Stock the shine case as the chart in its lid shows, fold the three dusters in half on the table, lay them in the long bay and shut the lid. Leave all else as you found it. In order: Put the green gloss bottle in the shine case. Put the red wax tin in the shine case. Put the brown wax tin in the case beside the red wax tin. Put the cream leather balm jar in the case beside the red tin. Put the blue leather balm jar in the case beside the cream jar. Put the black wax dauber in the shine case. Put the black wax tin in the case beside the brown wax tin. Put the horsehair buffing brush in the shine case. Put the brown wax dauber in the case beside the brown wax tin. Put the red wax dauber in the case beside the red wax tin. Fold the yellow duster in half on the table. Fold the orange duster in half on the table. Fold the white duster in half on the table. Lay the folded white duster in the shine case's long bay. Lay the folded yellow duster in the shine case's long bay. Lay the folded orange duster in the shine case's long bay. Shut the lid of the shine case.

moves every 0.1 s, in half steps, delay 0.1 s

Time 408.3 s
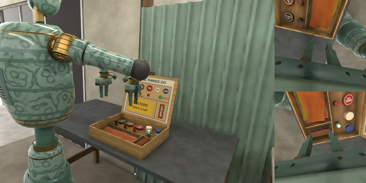C514 R494590519500600500558500581042e501527446 L445587545500600500442500418032e387512585

R499474498e496468501 L499474498e498470497
R499484498 L500484500e500480497
hold
hold
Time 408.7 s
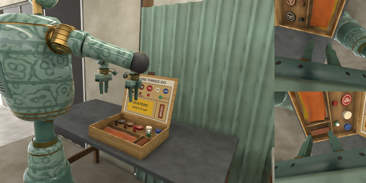C514 R494585519500600501559500581042e500521446 L445582545500600500442500418032e387506584

L500496500
R500496500
hold
R500494503 L497498500
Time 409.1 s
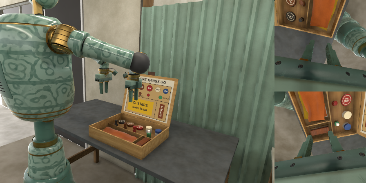C514 R494584519500600500559500581042e500521446 L445582545500600500442500418032e387506584

R502486509503500498500 L490498503
R505476516506500495504 L481498507
R507466522509502493500 L471496512
R508458529513502490504 L464496515
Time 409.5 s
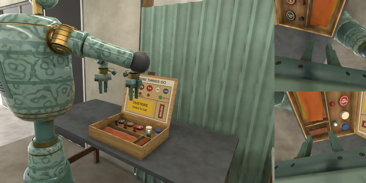C514 R495582520502600503558497581047e500520447 L443581546500600500442500418032e385506585

R511448537516500488500 L458496517
R513442543517500487505 L452498519497500500500
R515436549519500485500 L446498524
R517434555521500484505 L441498525
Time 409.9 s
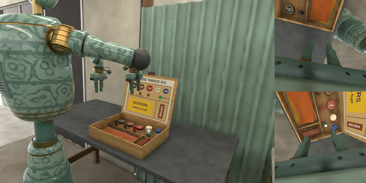C514 R497571528510599514558483579056e501517448 L435581550500600500442500418032e378504591

R521438560521500484500 L438498525
R526448563519500485500 L441500525500500500505
R531456567520500487500 L441504525
R534464570519500488505 L440506524501500502503
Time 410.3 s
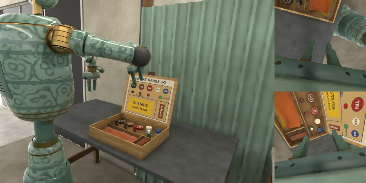C514 R502559541521594527555466576061e501514454 L422581555501600499442500418037e366503598

R535472574517500487500 L440506524
R537476577517500487500 L442506522500500500504
R537478577517500487500 L440508524
R539478576517500487504 L442510522500500503503
